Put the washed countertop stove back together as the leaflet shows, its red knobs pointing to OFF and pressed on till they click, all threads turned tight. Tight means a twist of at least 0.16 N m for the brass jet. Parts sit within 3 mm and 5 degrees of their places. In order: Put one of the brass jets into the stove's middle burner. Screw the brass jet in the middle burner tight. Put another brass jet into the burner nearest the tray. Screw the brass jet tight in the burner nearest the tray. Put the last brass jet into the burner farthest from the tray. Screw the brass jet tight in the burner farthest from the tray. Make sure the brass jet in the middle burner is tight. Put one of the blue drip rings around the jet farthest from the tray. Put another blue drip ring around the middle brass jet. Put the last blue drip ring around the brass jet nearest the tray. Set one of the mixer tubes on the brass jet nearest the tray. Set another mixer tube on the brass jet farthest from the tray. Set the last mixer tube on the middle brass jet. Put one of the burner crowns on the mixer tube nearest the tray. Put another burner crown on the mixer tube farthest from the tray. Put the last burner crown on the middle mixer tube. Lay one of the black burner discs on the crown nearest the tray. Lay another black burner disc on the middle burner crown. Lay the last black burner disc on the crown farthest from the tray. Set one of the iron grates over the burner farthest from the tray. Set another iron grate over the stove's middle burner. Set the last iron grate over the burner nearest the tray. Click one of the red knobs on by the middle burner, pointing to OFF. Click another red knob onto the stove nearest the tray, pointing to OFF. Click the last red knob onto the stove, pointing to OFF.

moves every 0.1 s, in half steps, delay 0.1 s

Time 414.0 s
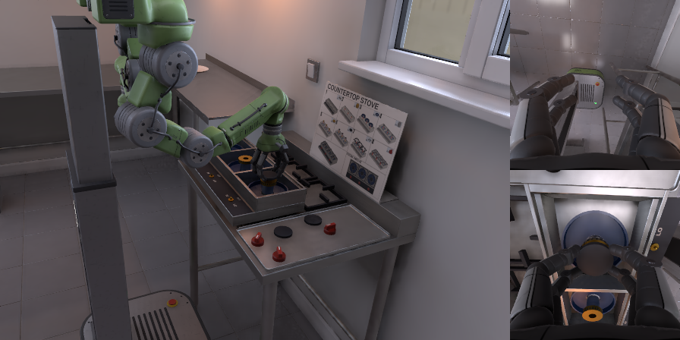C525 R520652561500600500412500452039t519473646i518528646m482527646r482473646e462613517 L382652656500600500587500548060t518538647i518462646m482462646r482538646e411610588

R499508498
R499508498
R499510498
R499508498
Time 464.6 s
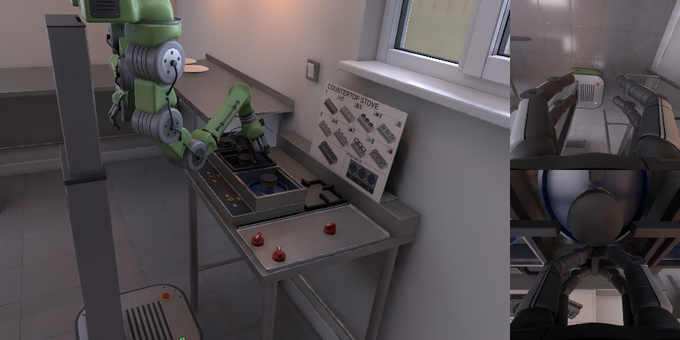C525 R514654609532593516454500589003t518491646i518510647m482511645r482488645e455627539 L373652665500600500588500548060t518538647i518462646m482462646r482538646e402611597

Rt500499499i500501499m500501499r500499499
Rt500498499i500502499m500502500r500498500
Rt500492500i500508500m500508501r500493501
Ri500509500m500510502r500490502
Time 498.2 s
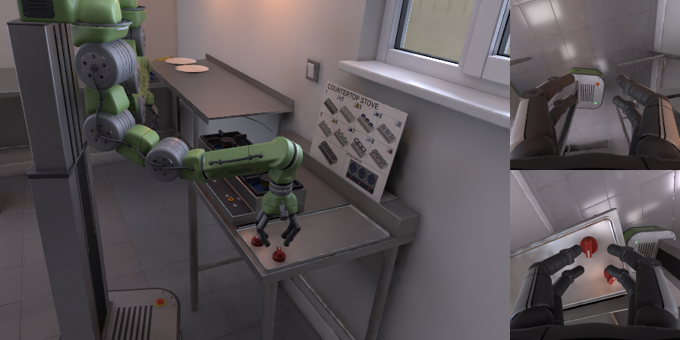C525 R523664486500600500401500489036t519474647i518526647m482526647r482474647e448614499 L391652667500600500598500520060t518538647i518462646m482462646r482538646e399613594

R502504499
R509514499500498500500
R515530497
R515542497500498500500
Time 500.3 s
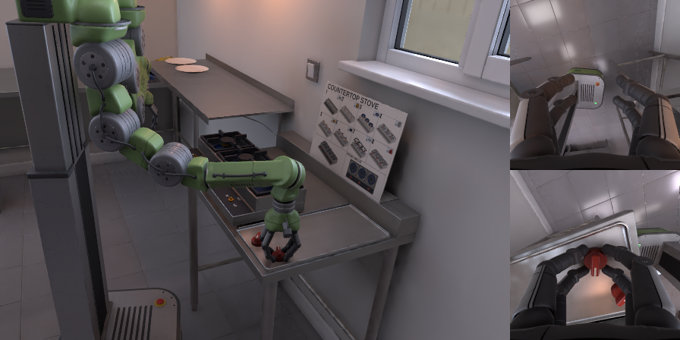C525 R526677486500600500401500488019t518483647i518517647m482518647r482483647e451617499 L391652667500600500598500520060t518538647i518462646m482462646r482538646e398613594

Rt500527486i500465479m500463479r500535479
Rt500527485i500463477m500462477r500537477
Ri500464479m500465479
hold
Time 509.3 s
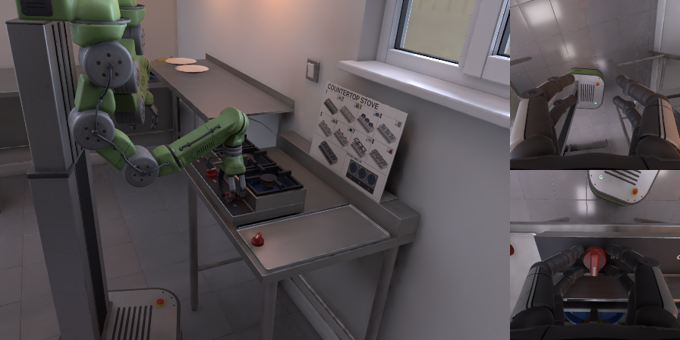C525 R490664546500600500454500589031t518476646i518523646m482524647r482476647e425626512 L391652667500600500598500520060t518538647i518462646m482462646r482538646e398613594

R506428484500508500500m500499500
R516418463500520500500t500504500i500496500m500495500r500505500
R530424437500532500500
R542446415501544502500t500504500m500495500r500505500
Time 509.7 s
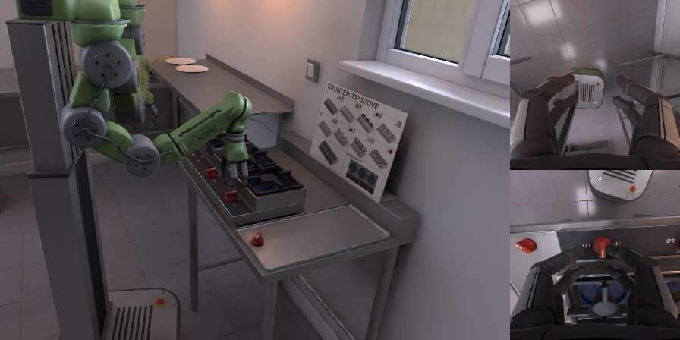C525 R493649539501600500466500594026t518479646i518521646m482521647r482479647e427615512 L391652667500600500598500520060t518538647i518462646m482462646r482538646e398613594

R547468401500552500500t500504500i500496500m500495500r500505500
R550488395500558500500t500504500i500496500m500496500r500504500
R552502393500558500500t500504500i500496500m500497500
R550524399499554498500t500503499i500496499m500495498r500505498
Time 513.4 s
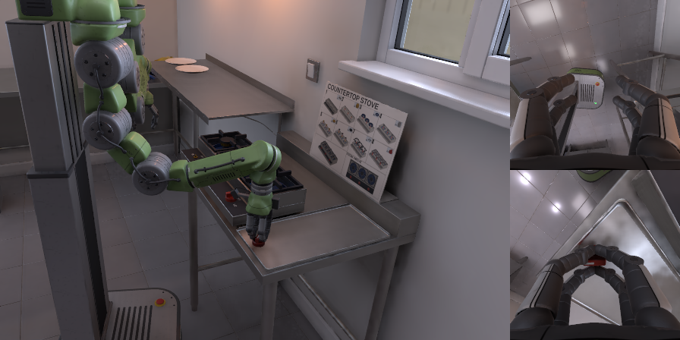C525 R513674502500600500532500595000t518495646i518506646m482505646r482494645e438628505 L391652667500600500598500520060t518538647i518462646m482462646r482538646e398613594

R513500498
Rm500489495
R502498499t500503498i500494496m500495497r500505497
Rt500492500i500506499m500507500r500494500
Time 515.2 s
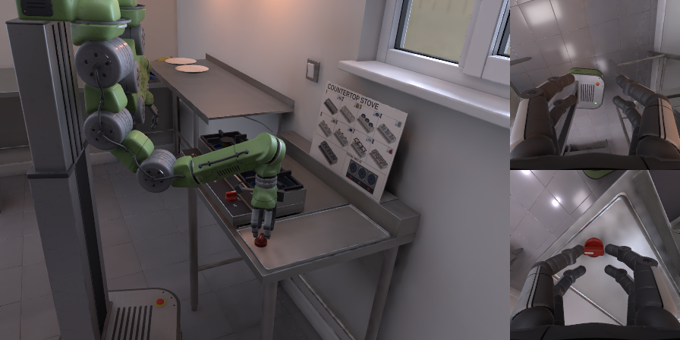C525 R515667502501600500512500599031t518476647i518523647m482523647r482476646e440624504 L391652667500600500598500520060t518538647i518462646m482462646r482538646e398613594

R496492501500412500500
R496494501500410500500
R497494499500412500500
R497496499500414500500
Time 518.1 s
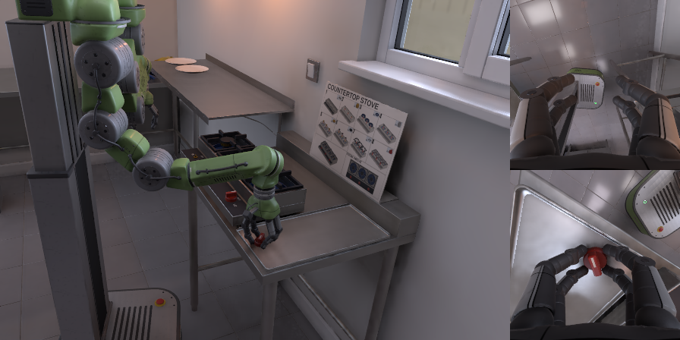C525 R514677502500600500416500555021t518482647i518519647m482518647r482482647e438625504 L391652667500600500598500520060t518538647i518462646m482462646r482538646e398613594

Rt500512495i500485494m500485494r500514494
Rt500522489i500471485m500471485r500528485
Rt500530484i500460476m500460476r500538476
Ri500462478m500463478r500535479
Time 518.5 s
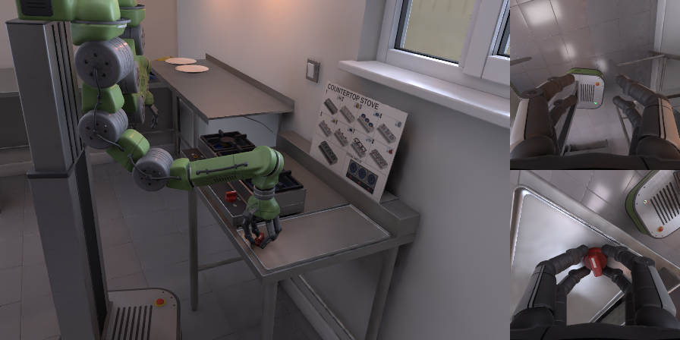C525 R514678502500600500416500555014t519485645i518516645m482514645r482486645e437625504 L391652667500600500598500520060t518538647i518462646m482462646r482538646e398613594

Rt499526487m500466480
hold
hold
R499484498
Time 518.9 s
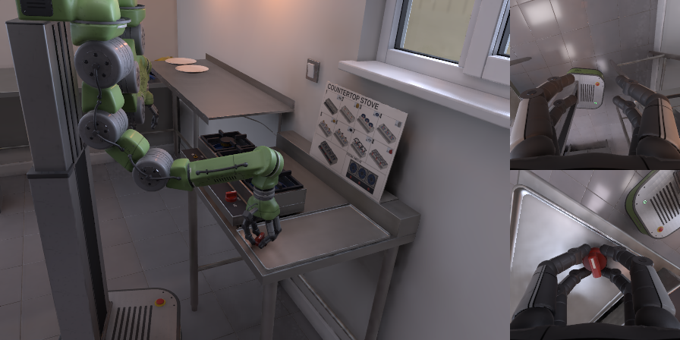C525 R514678502500600500416500555011t520487645i518515645m482512644r482487644e437625504 L391652667500600500598500520060t518538647i518462646m482462646r482538646e398613594

R498468501
R493440512499494498500
R484422527500486500500
R472416552500472500500
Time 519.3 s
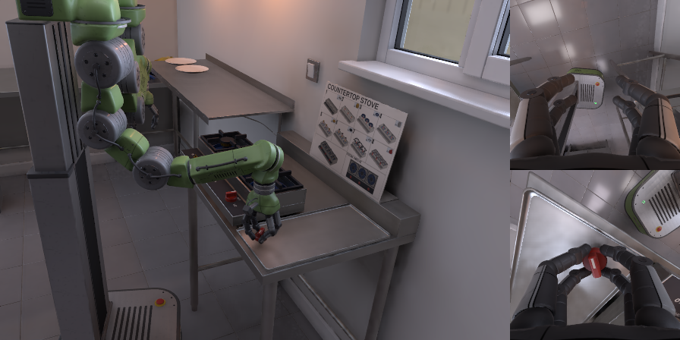C525 R513669503501600500415501552011t520488645i518515645m482512644r482487644e437622505 L391652667500600500598500520060t518538647i518462646m482462646r482538646e398613594

R461424574501460502500
R453438592501452502500
R450452598501448502500t496522487i501465479m501469481r501533479
R447466605499444503500i501465479m501469482r501533480
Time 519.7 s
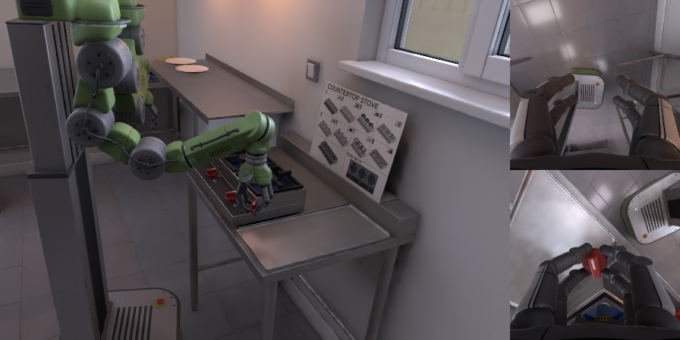C525 R505655519501600500404501526009t522489644i518514645m482510644r482488644e432616509 L391652667500600500598500520060t518538647i518462646m482462646r482538646e398613594

R446474606501442502500i501465479m501469482r501533480
R446480606501442502500i501465479m501469482r501533480
R444484607501442502500i502465479m502469481r502533480
R442490608501440502500i502465479m502469481r502533480
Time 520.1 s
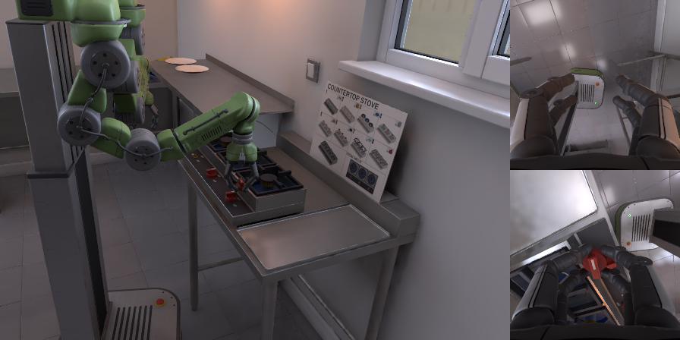C525 R495650541501600500401501486009t521489644i518514645m482511644r482488644e427612513 L391652667500600500598500520060t518538647i518462646m482462646r482538646e398613594

R444492607501442502500i502465479m502469481r502533480
R444496607501442502500i502465479m502469481r502533480
R445496609503442501500i502465479m502469481r502533480
R445498609503440501500t495522488i502465479m502469481r502533480
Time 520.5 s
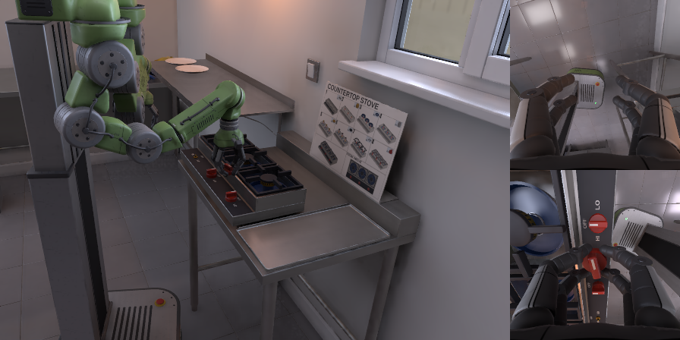C525 R483649563500600499415500447009t521489644i518514645m482511644r482488644e427610518 L391652667500600500598500520060t518538647i518462646m482462646r482538646e398613594

R444500607503440501500i502465479m502469481r502533480
R444502607503442501500i502465479m503469481r502533480
R444504607503442501500t496522487i503465479m503469481r503533480
R442504608503442501500i503465479m503469481r503533480
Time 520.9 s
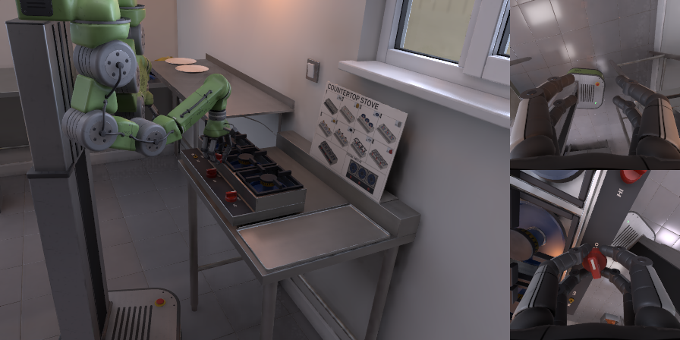C525 R472649585500600500443500418009t521489645i518514645m482511644r482488644e428609528 L391652667500600500598500520060t518538647i518462646m482462646r482538646e398613594

R442506608503440501500i503465479m503469481r503533480
R444510607503440501500i503465479m503469481r503533480
R446514606503442501500i503465478m503469481r503533479
R445520604503444501500i503465478m503469481r503533479
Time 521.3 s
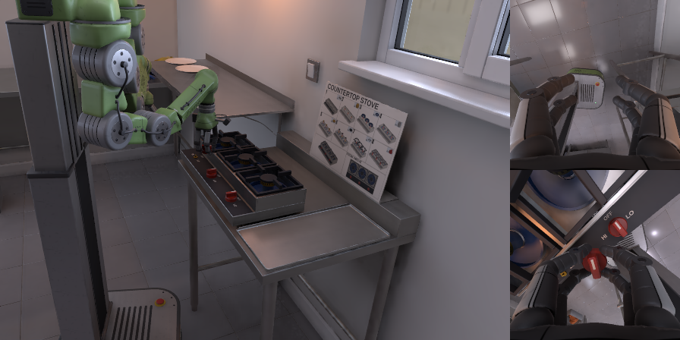C525 R461651607500600499482499402009t521489645i518514645m482511644r482488644e429606543 L391652667500600500598500520060t518538647i518462646m482462646r482538646e398613594

R447526600503446501500t495522487i503465478m503469481r503533479e492468568 Le500502500
R456536582504454499500i503465478m504469481r503533479e492478556
R466544561504466499500i504465478m504469481r504533479
R481544532504480499500i504465479m504469481r504533480
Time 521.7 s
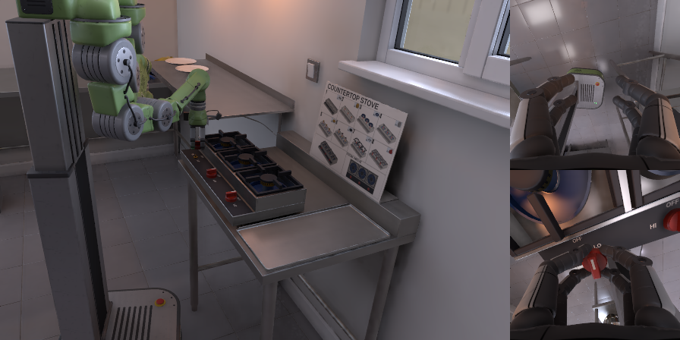C525 R452658626500600498517499401009t521489645i518514645m482511644r482488644e428602555 L391652667500600500598500520060t518538647i518462646m482462646r482538646e398613594

R493528512i504465479m504469481r504533480
R497516499i504465478m504469481r504533479
Ri504465478m504469481r504533479
Ri504465478m504469481r504533479
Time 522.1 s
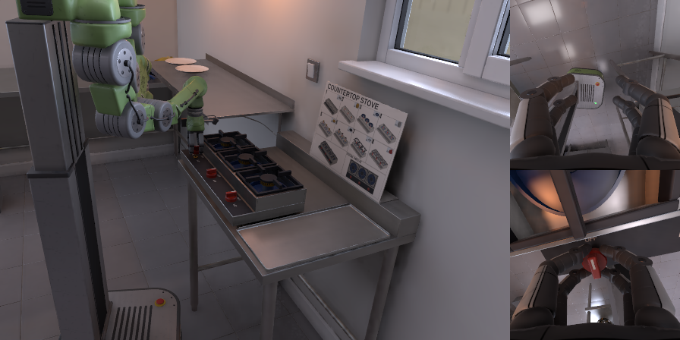C525 R450663629500600500523500403009t521489645i518514645m482511644r482488644e427604556 L391652667500600500598500520060t518538647i518462646m482462646r482538646e398613594

Ri504465478m504469481r504533479
Ri504465479m504469482r504533480
R499500498500498500500i504465479m505469482r504533480
R501502497i504465478m505469481r505533479
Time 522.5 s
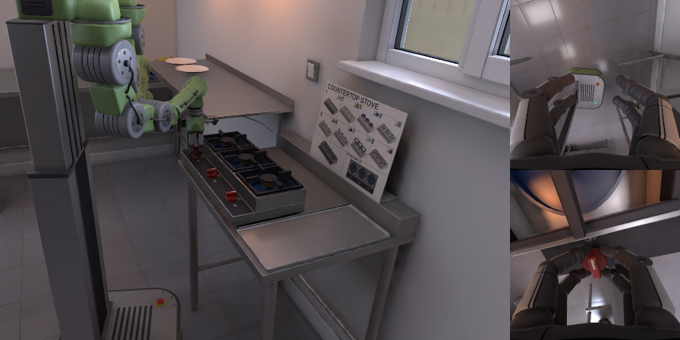C525 R450663629500600500523500403009t521489645i518514645m482511644r482488644e427604556 L391652667500600500598500520060t518538647i518462646m482462646r482538646e398613594

R499506496500498500500i505465478m505469481r505533479
R499510496i505465478m505469481r505533479
R499512498i505465478m505469481r505533479
R499510498i505465478m505469481r505533479
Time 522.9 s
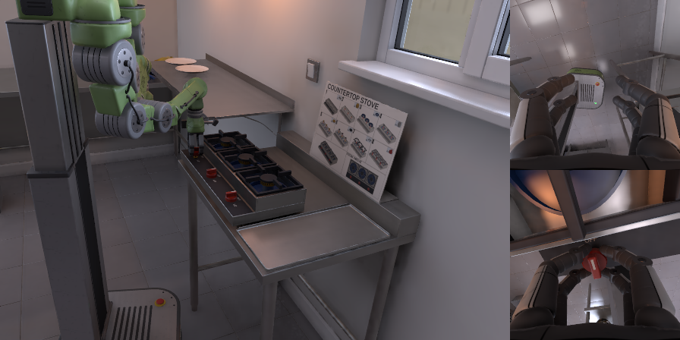C525 R450665629500600500524500403009t521489645i518514645m482511644r482488644e427605556 L391652667500600500598500520060t518538647i518462646m482462646r482538646e398613594

R499510498i505465478m505469481r505533479
R499512498i505465478m505469481r505533480
Ri505465478m505469481r505533480
R499502498t495522487i505465478m505469481r505533480
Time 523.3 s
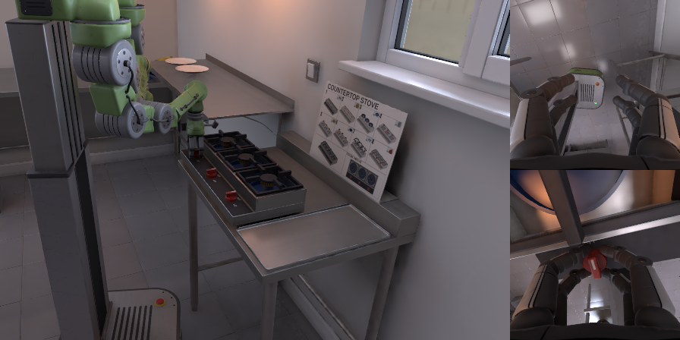C525 R450667629500600500524500403009t521489645i518514645m482511644r482488644e427605556 L391652667500600500598500520060t518538647i518462646m482462646r482538646e398613594

Ri505465478m506469481r505533480
R499500498i505465478m506469481r506533480
Ri506465478m506469481r506533480
R499506498i506465478m506469481r506533480
R499512498i506465478m506469481r506533480
R499516498i506465478m506468481r506533480
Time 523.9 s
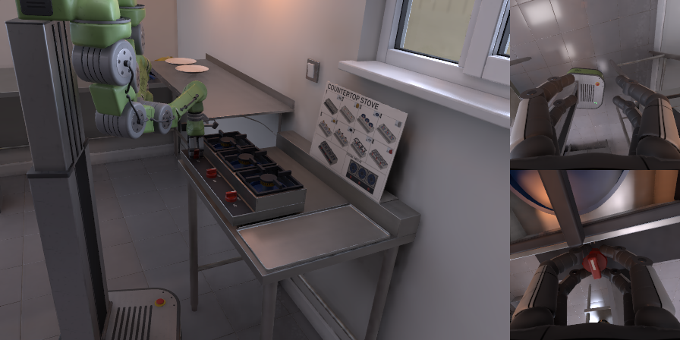C525 R450667629500600500524500403009t520489645i518514644m482511644r482488644e427605556 L391652667500600500598500520060t518538647i518462646m482462646r482538646e398613594

R499522498i506465478m506468481r506533480
Ri506465478m506468481r506533480
Rt498522487i500465479m500467479
R501510497
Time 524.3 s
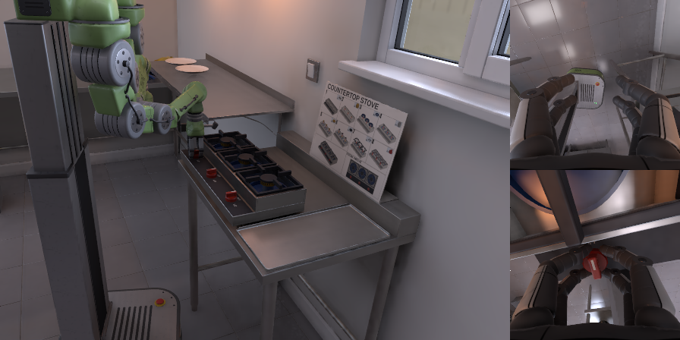C525 R450668629500600501524501403009t520489644i518514644m482512644r482488644e427605556 L390652666500600500598500520060t518538647i518462646m482462646r482538646e398613594

R501502497
R500500500
hold
hold
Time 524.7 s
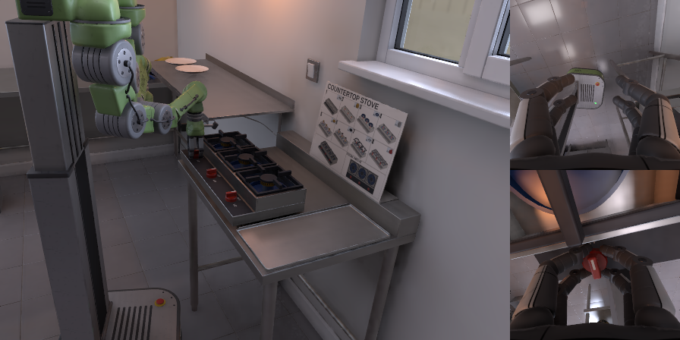C525 R450668629500600500524500403009t521489644i518514644m482511644r482488644e427605556 L391652667500600500598500520060t518538647i518462646m482462646r482538646e398613594

R500496500
R500494500
R500492500
hold
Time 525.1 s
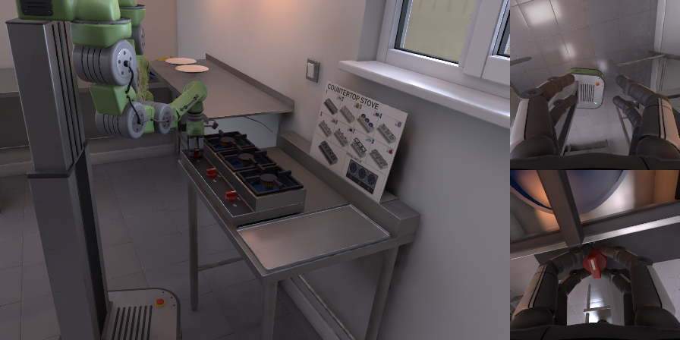C525 R450668629500600499524500403009t521489644i518514644m482511644r482488644e427605556 L391652667500600500598500520060t518538647i518462646m482462646r482538646e398613594

hold
R498498497
R498498497500500500500
hold
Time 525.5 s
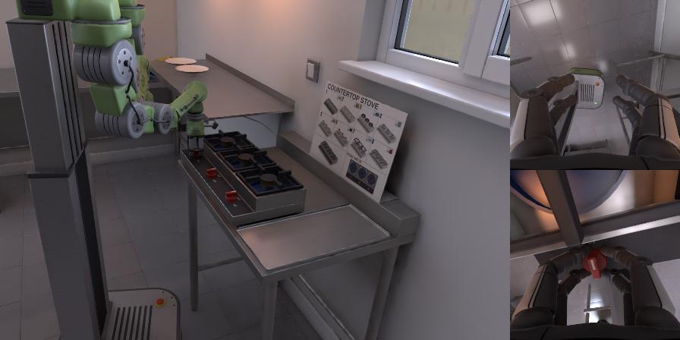C525 R450668629500600500524500403009t521489644i518514644m482510644r482488644e427605555 L391652667500600500598500520060t518538647i518462646m482462646r482538646e398613594

Rm500469480
R499498498
hold
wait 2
Rt498516492i500474487m500477488r500525487
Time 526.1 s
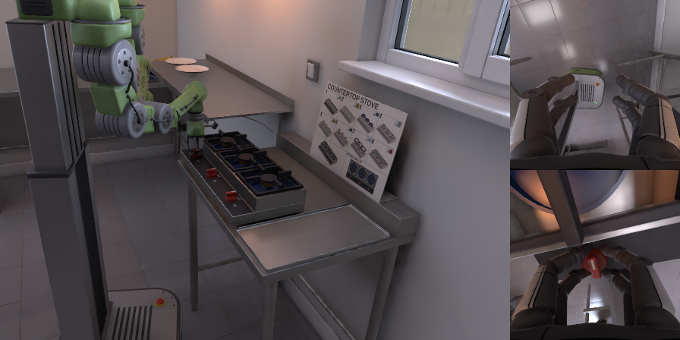C525 R450668629499600499524499403009t522489644i518514645m482511644r482488644e427605556 L391652667500600500598500520060t518538647i518462646m482462646r482538646e398613594

R499496498t499505498i500492497m500493497r500508497
R500494500502500499500t500499500i500500501m500501500r500499500
R500494500t500499500i500501500m500501500
Rt499499500i500501500m500501500r500499500
Rt499498499i500501499m500501499r500499499
Rt498493500i500505500m500507500r500494500
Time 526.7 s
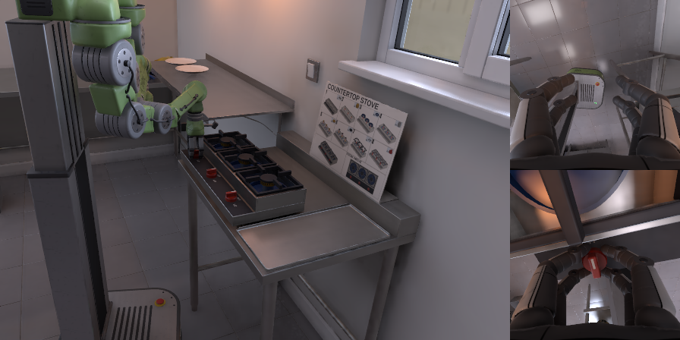C525 R450667629500600500524500403014t522487645i518517645m482513645r482485645e427605556 L391652667500600500598500520060t518538647i518462646m482462646r482538646e398613594

Rt498490501i500508501m500510501r500491501
Rt497489502i500509501m500512502r500490502
Rt498494502i500508501m500510502r500495502
Rt499499501i500502501m500504501
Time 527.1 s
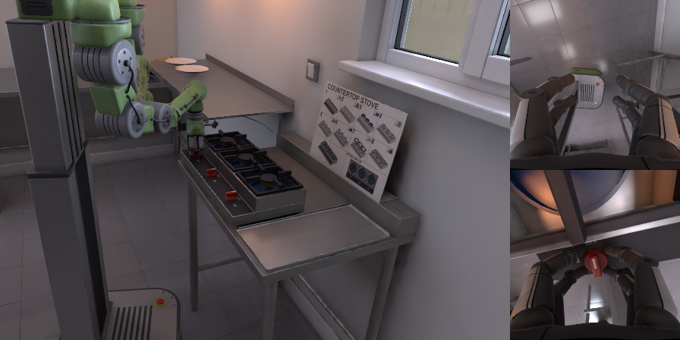C525 R450667629500600500524500403034t519475646i518525646m482524646r482476646e427605556 L391652667500600500598500520060t518538647i518462646m482462646r482538646e398613594

Ri500498500m500499500
Ri500497500
Rm500498500
hold
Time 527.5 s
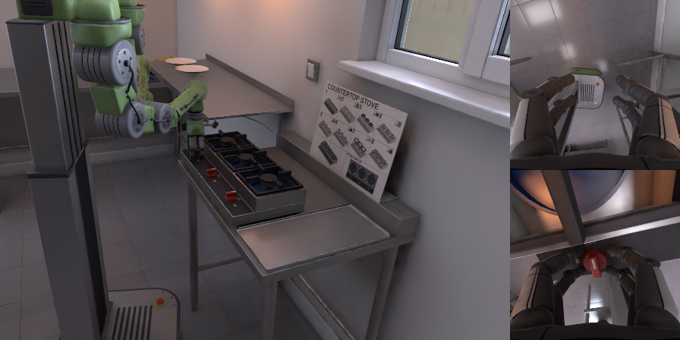C525 R450667629500600500524500403032t519476647i518524646m482524646r482476647e427605556 L391652667500600500598500520060t518538647i518462646m482462646r482538646e398613594

hold
R499496498
R499488498
R499474498t500496500i500503500m500503500r500497500
R498454497t500493500i500507500m500507500r500493500
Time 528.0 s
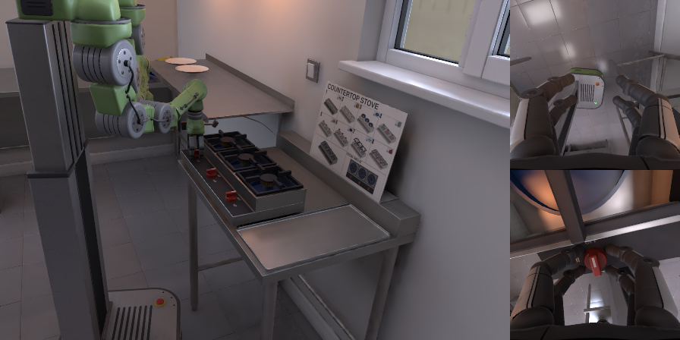C525 R450665629500600500524500403032t519476647i518524646m482524646r482476647e427604556 L391652667500600500598500520060t518538647i518462646m482462646r482538646e398613594

R498436497
R498420497
R498416497
R495422496
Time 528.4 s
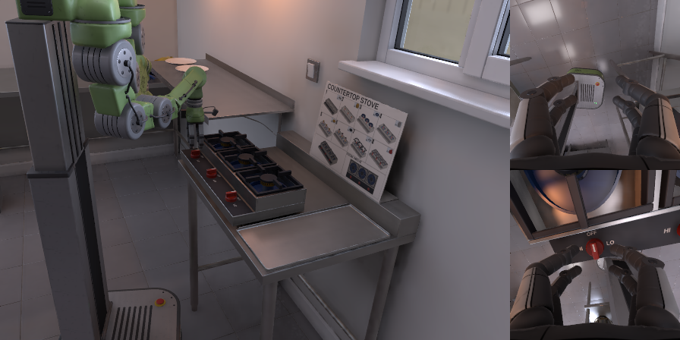C525 R450650629500600501524501403045t519470647i518531646m482531647r482469647e427598556 L391652667500600500598500520060t518538647i518462646m482462646r482538646e398613594

R492438496
R491460494500500500500
R492478496
R495490496
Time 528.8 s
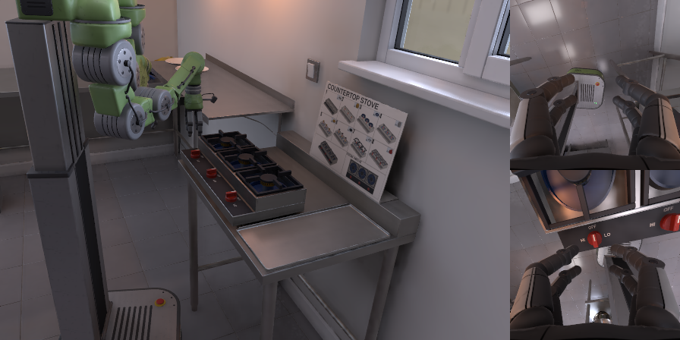C525 R449640628500600501524501403045t519470647i518531646m482531647r482469647e427594556 L391652667500600500598500520060t518538647i518462646m482462646r482538646e398613594

hold
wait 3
R498500497
R499500496
hold
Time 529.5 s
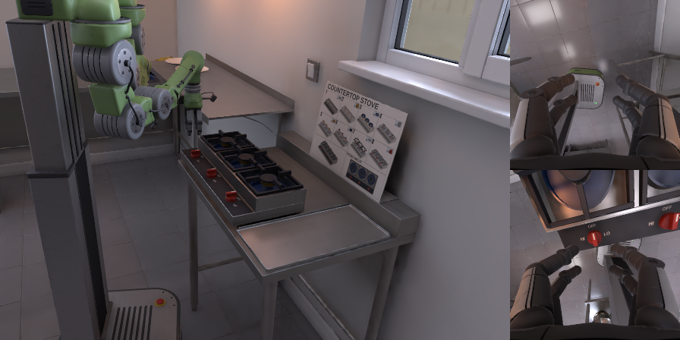C525 R448640628500600500524500403045t519470647i518531646m482531647r482469647e427594556 L391652667500600500598500520060t518538647i518462646m482462646r482538646e398613594

hold
hold
hold
hold
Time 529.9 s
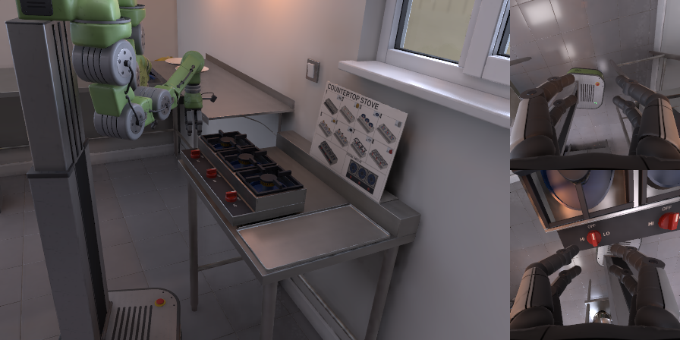C525 R449640628500600501524501403045t519470647i518531646m482531647r482469647e427594556 L391652667500600500598500520060t518538647i518462646m482462646r482538646e398613594

R498498497
hold
hold
hold
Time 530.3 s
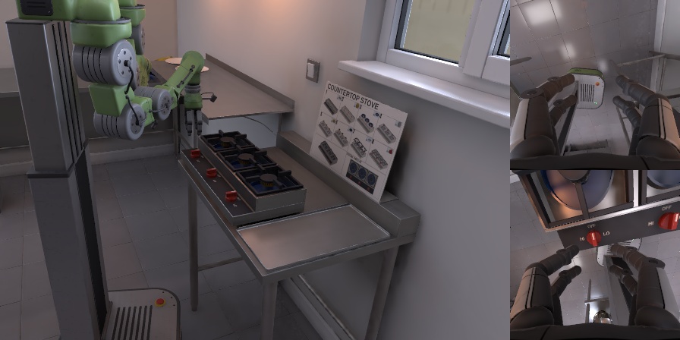C525 R449640628500600501524501403045t519470647i518531646m482531647r482469647e427594556 L391652667500600500598500520060t518538647i518462646m482462646r482538646e398613594

done
